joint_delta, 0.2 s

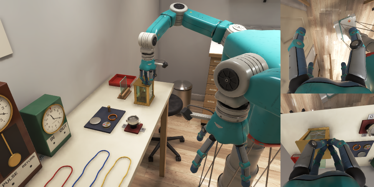R joints 97 61 -94 105 -77 75 -141, 454 -228 143, 0 0 -100, 94 35 0, 7, tips 0 -9 123, 11 0 124, 0 11 124, -10 0 123. L joints 82 98 -61 135 -67 91 -9, 300 341 234, 0 0 -100, 40 -91 0, 126, tips 0 73 123, 73 0 123, 0 -73 123, -73 0 123. Torso joints 505. Base. Camera 473 663 604, 2 -86 -51, -100 -1 -3

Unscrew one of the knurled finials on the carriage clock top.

R523499472497515487796505t500496500i503500499m500502499r496500500 L499500499500499499500500 B500500500
